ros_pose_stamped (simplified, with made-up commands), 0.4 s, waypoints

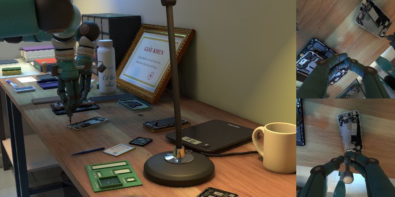R 486 -62 65, 0 0 -100, 22 -97 0, 4, tips 0 -11 145, 12 10 146, -12 11 146. L 552 70 52, -28 -13 -95, -70 -65 29, 0, tips 0 5 145, 12 -3 147, -12 -5 146. Base. Camera 172 -1256 391, 43 87 -25, 90 -45 -2
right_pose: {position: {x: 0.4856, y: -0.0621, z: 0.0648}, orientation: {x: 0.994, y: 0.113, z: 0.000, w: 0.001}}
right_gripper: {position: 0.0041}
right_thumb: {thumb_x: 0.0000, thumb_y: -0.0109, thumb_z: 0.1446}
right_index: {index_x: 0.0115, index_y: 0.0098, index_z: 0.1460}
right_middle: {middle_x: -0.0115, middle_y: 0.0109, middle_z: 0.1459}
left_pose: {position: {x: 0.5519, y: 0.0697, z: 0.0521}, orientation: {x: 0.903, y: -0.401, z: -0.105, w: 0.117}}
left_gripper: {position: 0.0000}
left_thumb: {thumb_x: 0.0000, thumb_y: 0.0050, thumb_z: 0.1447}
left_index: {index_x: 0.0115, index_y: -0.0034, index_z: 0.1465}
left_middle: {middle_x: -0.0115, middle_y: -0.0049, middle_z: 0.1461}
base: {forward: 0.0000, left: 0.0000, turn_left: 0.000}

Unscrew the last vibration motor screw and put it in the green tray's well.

right_pose: {position: {x: 0.4856, y: -0.0621, z: 0.0658}, orientation: {x: 0.994, y: 0.113, z: 0.000, w: 0.001}}
right_gripper: {position: 0.0000}
right_thumb: {thumb_x: 0.0000, thumb_y: 0.0098, thumb_z: 0.1338}
right_index: {index_x: 0.0115, index_y: -0.0060, index_z: 0.1383}
right_middle: {middle_x: -0.0115, middle_y: -0.0080, middle_z: 0.1370}
left_pose: {position: {x: 0.5520, y: 0.0696, z: 0.0520}, orientation: {x: 0.903, y: -0.401, z: -0.105, w: 0.117}}
left_thumb: {thumb_x: 0.0000, thumb_y: 0.0028, thumb_z: 0.1442}
left_index: {index_x: 0.0115, index_y: -0.0013, index_z: 0.1459}
left_middle: {middle_x: -0.0115, middle_y: -0.0038, middle_z: 0.1455}
base: {forward: 0.0002, left: 0.0000, turn_left: 0.000}
